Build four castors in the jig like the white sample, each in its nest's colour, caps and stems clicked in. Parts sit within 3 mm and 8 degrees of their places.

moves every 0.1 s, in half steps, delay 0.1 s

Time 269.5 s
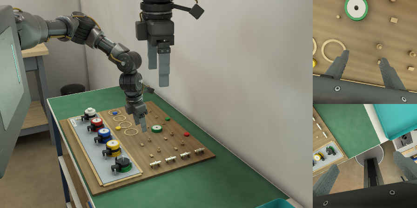C525 R501561417500600500520500402110e465467363 L485664543513599506544499410062e427560557

L570524581493500517500
L560520571495500516500e601520434
L546512551496500511500
L528504529498500505500
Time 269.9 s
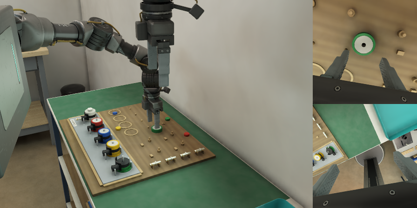C525 R501561418500600500520500402110e465467363 L498668557502600500544499410062e444564546

L509502513
hold
hold
hold
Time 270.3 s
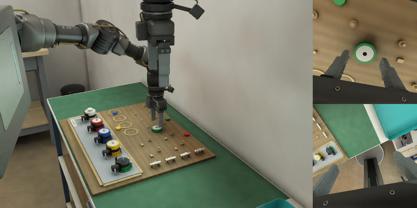C525 R501561417500600500520500402110e465467363 L500669560500600499544499410062e451566541

L500516500
L498530501503500501500
L497540499
L499536498
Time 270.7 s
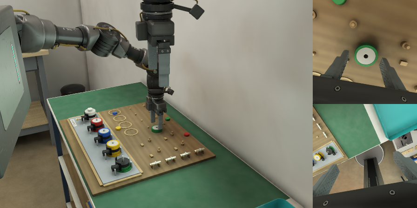C525 R501561417500600500520500402110e465467363 L500672560500600500544500410062e452568540

L500524500
L500510500
hold
L500498500500500500474
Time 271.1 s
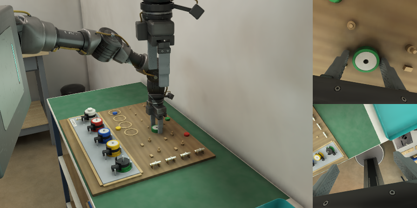C525 R501561417500600500520500402110e465467363 L500677560500600500544500410062e453572537

L500498500
hold
hold
L500500500
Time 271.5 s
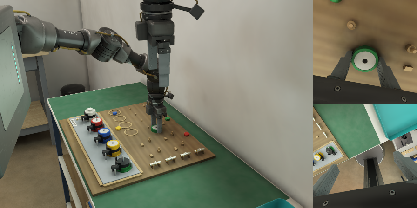C525 R501561417500600500520500402110e465467363 L500677560500600500544500410049e453572537

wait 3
L499484498
L496468493
L485456465
L470458430
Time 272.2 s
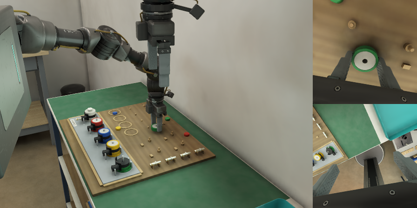C525 R501561417500600500520500402110e465467363 L500674560500600500544500410048e452569539

L459462404
L454470395
L454474389
L454476389
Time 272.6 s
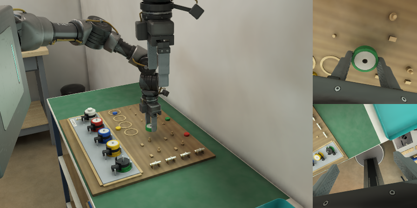C525 R501561417500600500520500402110e465467363 L493667544500600501544501410048e442562548

L454476389e494490505
L454476389e503488501
L454474389
L453476387
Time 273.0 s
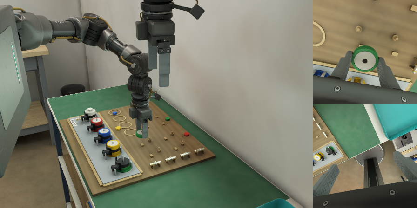C525 R501561417500600500520500402110e465467363 L484662522501600501544500410048e440560550

L455476391
L455478391
L454484395
L459496404
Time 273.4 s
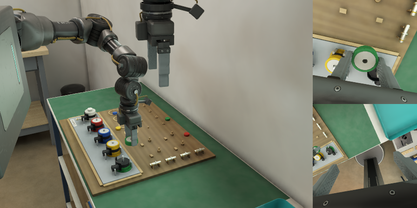C525 R501561417500600500520500402110e465467363 L475657501500600500544500410048e446561546

L472514436
L488528470
L496524493
hold
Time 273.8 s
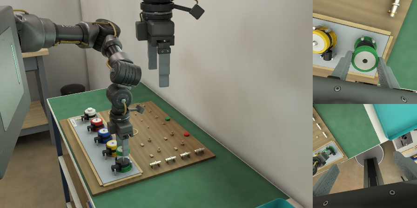C525 R501561417500600500520500402110e465467363 L469659487500600501544500410048e453565540

hold
hold
hold
hold
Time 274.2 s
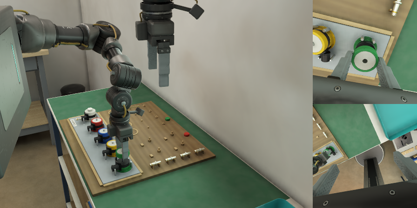C525 R501561417500600500520500402110e465467363 L469660487500600500544500410048e453566540

L500506500502500499500
L500514500501500497500
L500522500
L500528500
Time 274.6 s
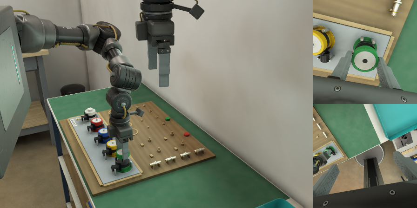C525 R501561417500600500520500402110e465467363 L469661487501600501544500410048e453567539

L499528498e500514496
L500524500
L500514500
hold
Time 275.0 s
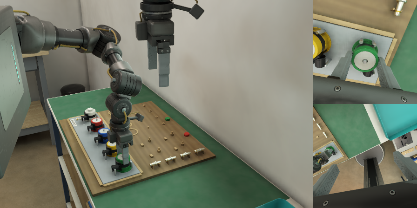C525 R501561417500600500520500402110e465467363 L469666487501600501544500410048e452570539

hold
L500502500502498499510
hold
hold
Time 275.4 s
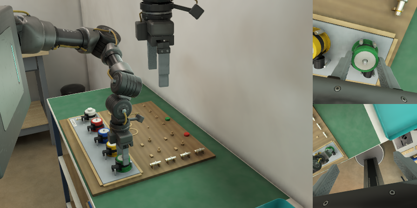C525 R501561417500600500520500402110e465467363 L469667487501600501544500410048e452570538

hold
L500490500
L498472501
L517466516501500497475
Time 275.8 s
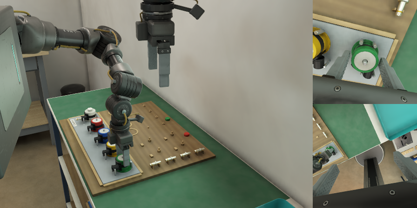C525 R501561417500600500520500402110e465467363 L469667487501600501544501410058e453570538

L546476542502500495500
L575492570504500491500
L586504582505500488500
L592508586506500486500e485488514
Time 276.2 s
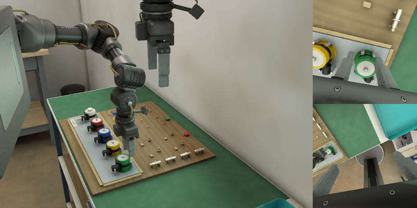C525 R501561417500600500520500402110e465467363 L476662494504600503544500410034e450566542

L592510586506500486500e491490509
L592510586507500487500e497492504
L590510587507500487500
L592510586507500487500
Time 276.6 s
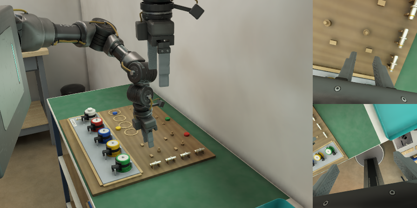C525 R501561417500600500520500402110e465467363 L494664511513599507544500410033e448564544

L592512586506500486500
L592512586504502487500
L593510588506502486500
L593510583506500486500
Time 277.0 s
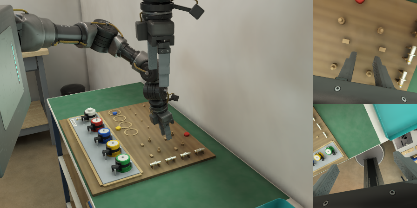C525 R501561417500600500520500402110e465467363 L512666528521597510544500410033e450565542

L590510582507500487500
L578510571505500488500
L558506554504500491500
L535504530504500494500
